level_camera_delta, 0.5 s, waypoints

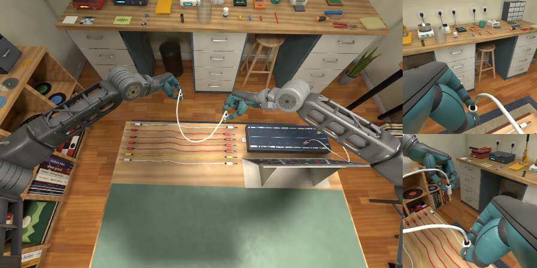R 95 517 318, -47 85 -25, -47 1 88, 2, tips 15 35 124, 16 60 125, 6 45 63, -10 43 56. L -86 519 410, 52 85 -8, -14 0 -99, 2, tips 15 -35 124, 16 -60 125, 7 -45 62, -10 -43 56. Base. Head 0 65. Camera 839, 0 91 42, 100 0 0

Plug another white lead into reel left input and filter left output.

R501500501500500500498t501507498i501494498m500500500r500500500 L501500501500500500498t501493498i501506498m500500500r500500500 B495352523 E501500
